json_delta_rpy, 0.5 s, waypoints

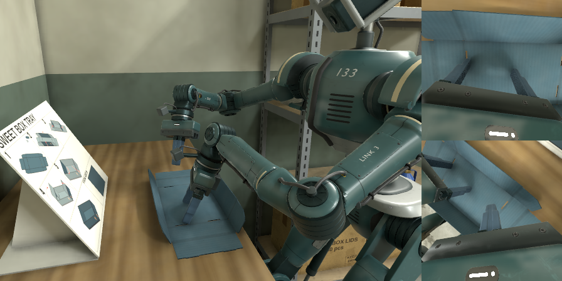R 471 -199 89, 23 37 -90, 76 -64 -7, 0. L 472 -44 17, 39 -9 -92, -22 -98 0, 90. Base. Camera 618 655 410, -27 -92 -29, -96 28 0

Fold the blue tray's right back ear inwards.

{"right": {"position": {"x": 71.0, "y": -41.9, "z": 10.0}, "rotation": {"roll": 3.7, "pitch": 8.1, "yaw": -19.3}}, "left": {"position": {"x": -1.5, "y": 0.7, "z": -11.8}, "rotation": {"roll": -0.1, "pitch": 0.9, "yaw": 0.0}}, "base": {"forward": -0.2, "left": 0.2, "turn_left": 0.0}}
